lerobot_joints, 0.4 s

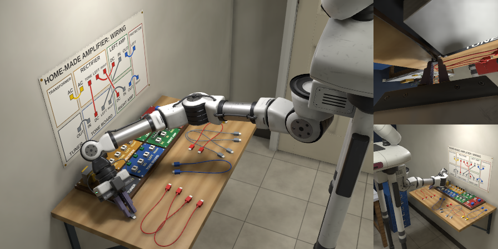R joints 11 78 -94 61 123 -97 69, 688 276 19, -67 22 -71, -31 -95 0, 13. Torso joints 678. Base. Camera 150 935 959, 36 -72 -59, -90 -43 -3
{"j1.pos": 10.7, "j2.pos": 77.6, "j3.pos": -93.7, "j4.pos": 61.4, "j5.pos": 122.8, "j6.pos": -97.4, "j7.pos": 69.3, "grip.pos": 12, "t1.pos": 678.5, "forward.pos": 0.0, "left.pos": 0.0, "turn_left.pos": 0.0}

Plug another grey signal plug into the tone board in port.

{"j1.pos": 11.4, "j2.pos": 80.5, "j3.pos": -93.4, "j4.pos": 65.4, "j5.pos": 120.7, "j6.pos": -97.4, "j7.pos": 70.2, "grip.pos": 0, "t1.pos": 678.6, "forward.pos": 0.0, "left.pos": 0.0, "turn_left.pos": 0.0}
